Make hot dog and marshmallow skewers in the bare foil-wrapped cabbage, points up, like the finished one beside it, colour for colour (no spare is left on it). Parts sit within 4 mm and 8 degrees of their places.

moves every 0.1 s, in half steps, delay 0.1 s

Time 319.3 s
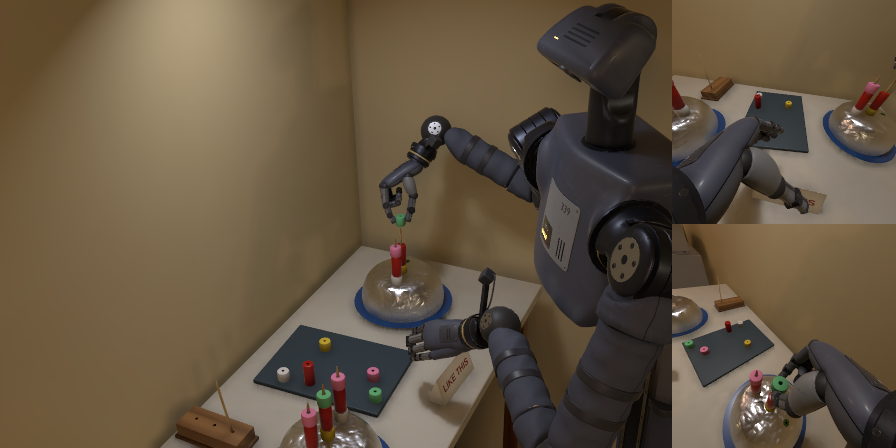C529 R525717652502591459400500496010t515527624i516561626m507544568r490541561l478540555e612702638 L540745570507575566599500489096t515512623i521394624m504394625r487393622l472396602e572720456

R500506500
R500506500
R498506499
R500510500
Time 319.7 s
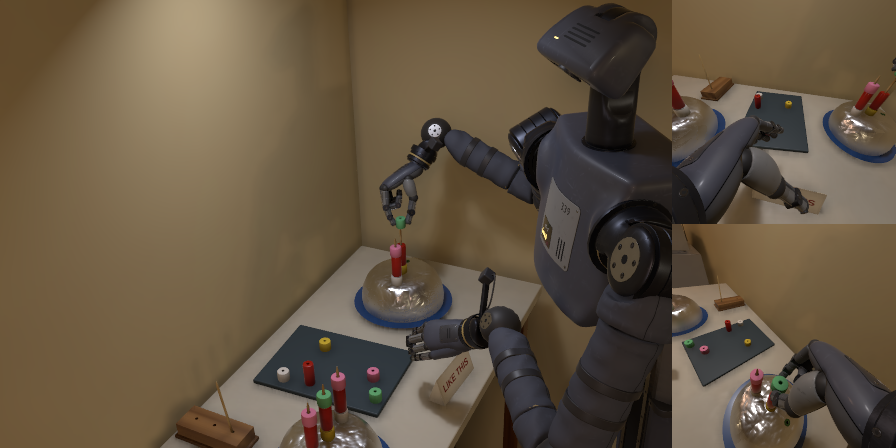C529 R525718652502591459400500496010t516527624i515561626m507544568r490541561l478540555e612702637 L540745570507575566599500489096t515512623i521394624m504394625r487393622l472396602e572720456

R500512500
hold
R500502500
hold
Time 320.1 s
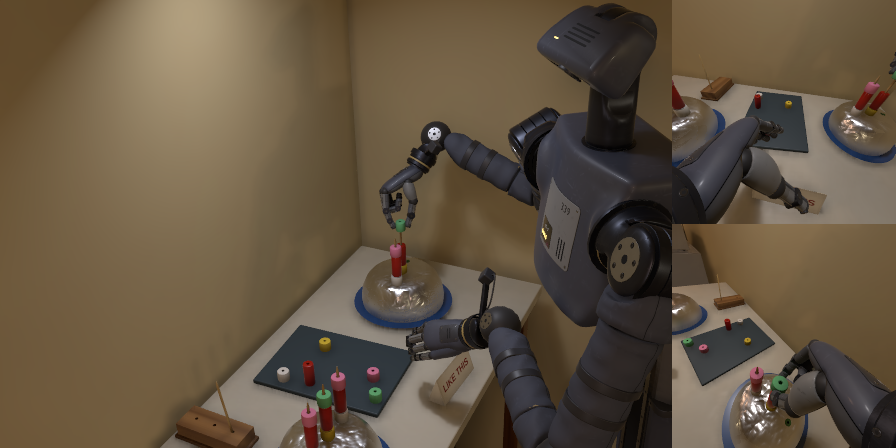C529 R525720652502591459400500496010t516527624i515561626m507544568r490541561l478540555e612703637 L540745570507575566599500489096t515512623i521394624m504394625r487393622l472396602e572720456

hold
R501522498t500504499
R499542498
R498544499
R498532499
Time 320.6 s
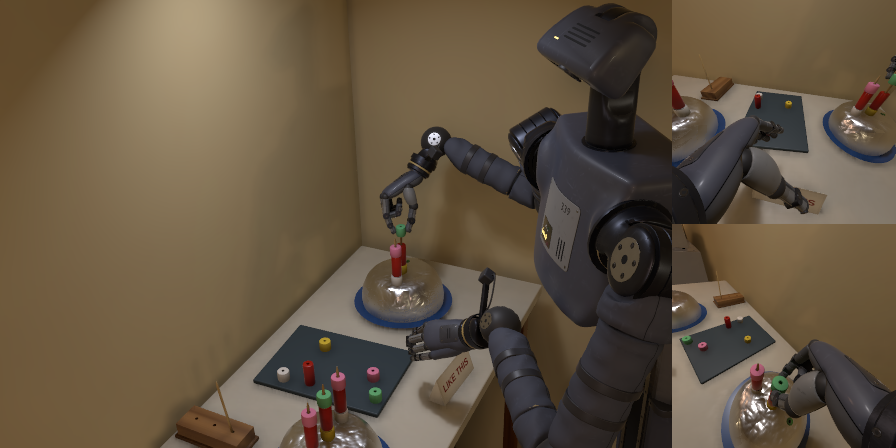C529 R525726652502591459400500496010t516527624i515561626m507544568r490541561l478540555e612704635 L540745570507575566599500489096t515512623i521394624m504394625r487393622l472396602e572720456

R501518498
hold
hold
hold
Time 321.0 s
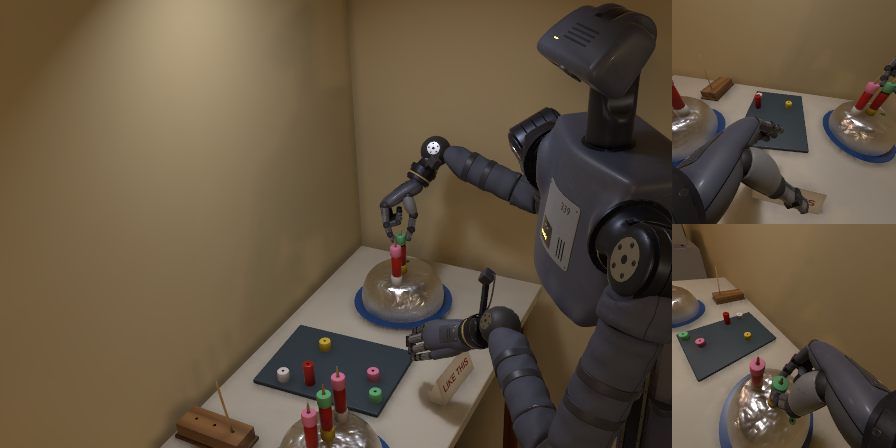C529 R525729652502591459400500496010t516527624i515561626m507544568r490541561l478540555e612705634 L540745570507575566599500489096t515512623i521394624m504394625r487393622l472396602e572720456

R500502500t499503499i500497499
Rt500501500i500499500
R500500500t500499500i500501500
R499494502t501498500i500502500
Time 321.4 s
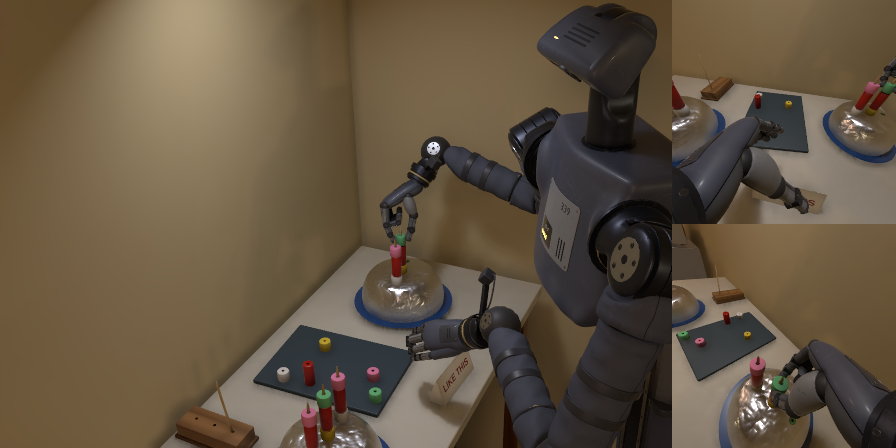C529 R525729652502591459400500496011t516527624i515562626m507544568r490541561l478540555e612705634 L540745570507575566599500489096t515512623i521394624m504394625r487393622l472396602e572720456

R499488504t501497500i500503500
R500478508t500496500i499504500
R500462516t499494500i499510500m500500502r500500502l500500502
R500450523t499497500i500508499m500499503
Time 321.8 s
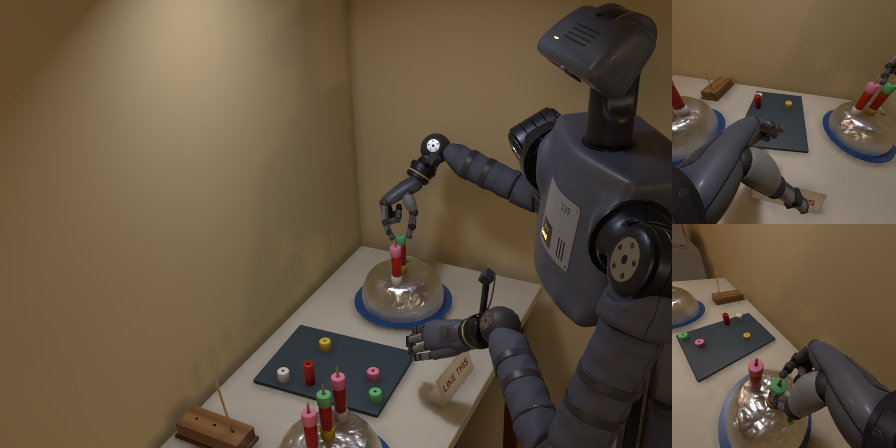C529 R525726653502591459400500496016t516523624i515566626m507544568r490541561l478540555e611703636 L540745570507575566599500489096t515512623i521394624m504394625r487393622l472396602e572720456

R500448523t499499500m500499504r500500503
R500454521m499500502l500500502
R499470512m499501503r500500502
Rr500500502
